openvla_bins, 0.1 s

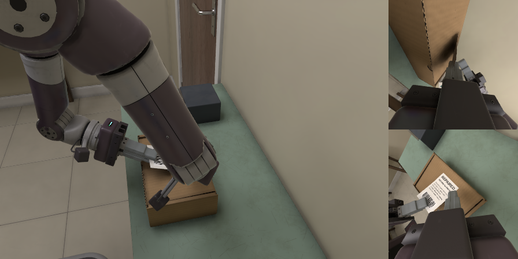R -6 79 645, 1 17 98, 88 46 -9, 0. L -100 62 682, 93 34 11, 35 -77 -54, 0. Base. Camera 596, -1 -76 -64

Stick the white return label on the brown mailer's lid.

126 120 140 128 128 128 1 127 131 131 128 128 128 0 128 128 128
